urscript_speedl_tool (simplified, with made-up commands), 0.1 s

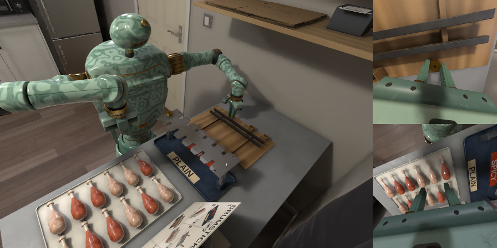R -200 517 469, 0 100 0, 83 0 56, 45. L 319 726 879, 1 100 0, -31 0 95, 26. Base. Camera 754, 4 68 73, 100 -6 0

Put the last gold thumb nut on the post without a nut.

right: speedl(in_tool([0.042, 0.134, -0.013, 0.00, 0.00, -0.26]), a=5)
right: rq_move(151)
left: speedl(in_tool([0.008, -0.020, -0.118, -0.05, 0.08, -0.17]), a=5)
left: rq_move(255)
set_base([0.000, 0.000, 0.00])
